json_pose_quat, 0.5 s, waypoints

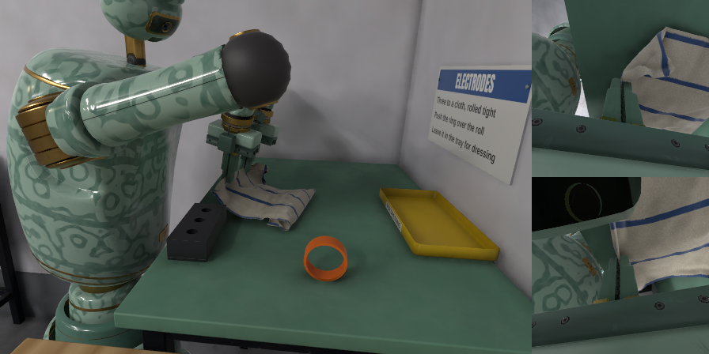R 315 17 941, -17 16 -97, 94 -27 -21, 2. L 346 105 942, -22 -5 -98, 94 -26 -20, 2. Base. Camera 446 -752 1184, -5 95 -30, 100 6 3
{"right": {"position": [0.315, 0.017, 0.941], "rotation": [0.116, -0.797, -0.593, 0.022], "gripper": 0.002}, "left": {"position": [0.346, 0.105, 0.942], "rotation": [0.048, -0.788, -0.605, 0.101], "gripper": 0.002}, "base": [0.000, 0.000, 0.000]}

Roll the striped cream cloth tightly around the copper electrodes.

{"right": {"position": [0.307, 0.020, 0.931], "rotation": [0.146, -0.794, -0.588, 0.044]}, "left": {"position": [0.337, 0.107, 0.930], "rotation": [0.076, -0.784, -0.605, 0.121], "gripper": 0.000}}
